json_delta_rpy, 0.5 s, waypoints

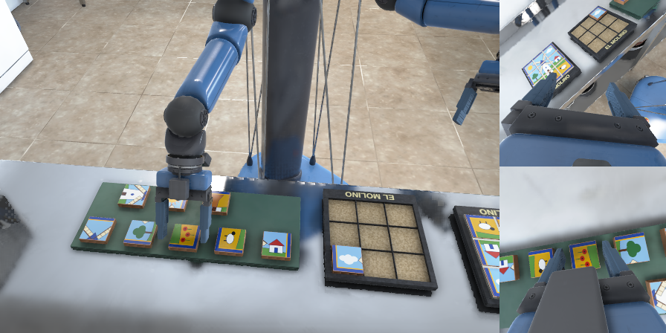R 471 -418 37, 55 -21 -81, -37 -93 0, 72. L 452 212 154, 50 -57 -66, -87 -33 -37, 94. Base. Camera 890 -389 642, -67 17 -73, 26 97 -1

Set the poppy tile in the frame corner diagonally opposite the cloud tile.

{"right": {"position": {"x": -0.2, "y": 0.2, "z": -1.7}, "grip": 0.51}, "left": {"position": {"x": -0.1, "y": 0.1, "z": 0.0}}, "base": {"forward": 0.0, "left": -0.1, "turn_left": 0.0}}
